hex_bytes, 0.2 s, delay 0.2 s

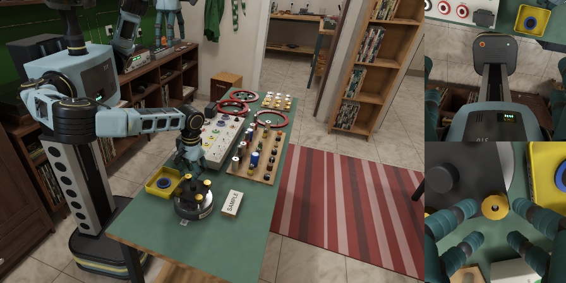R -57 576 656, 0 100 0, -82 0 57, 31, tips 18 -24 131, 19 24 131, -19 20 130, -19 -20 130. L -129 170 852, 0 100 0, -19 0 -98, 112, tips 19 66 131, 19 -66 131, -19 -66 131, -19 66 131. Base. Camera 680, 2 56 83, 100 -3 0

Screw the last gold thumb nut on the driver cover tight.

8198667FC8077FE262BA8800800800800800800800800800800800800800800800800800800000800800800800800800800800800800800800800800800
